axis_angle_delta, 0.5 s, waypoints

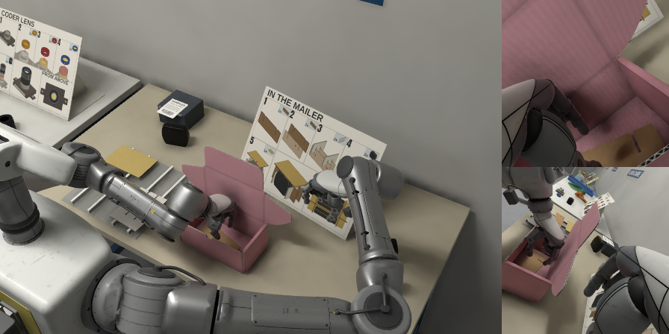R 623 -295 215, 3 18 -98, 21 96 18, 37, tips 13 14 134, 16 87 135, 7 47 80, -11 43 71. L 553 -51 55, 1 0 -100, -100 7 -1, 22, tips 14 -24 135, 16 -78 136, 7 -47 80, -11 -44 71. Base. Camera -267 -675 1257, 61 40 -68, 53 -85 -1

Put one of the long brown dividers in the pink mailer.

right position: 0.0 0.0 0.0; gripper: 3.6; thumb: 0.0 0.1 0.0; index: 0.0 0.0 0.0; middle: 0.0 0.0 0.0; ring: 0.0 0.0 0.0
left position: -0.1 0.0 -3.3; rotation: -0.04 0.01 -1.00 10.5; gripper: 4.4; thumb: -0.3 1.5 -0.1; index: 0.0 -1.5 0.0; middle: 0.0 0.0 0.1; ring: 0.0 0.0 0.0
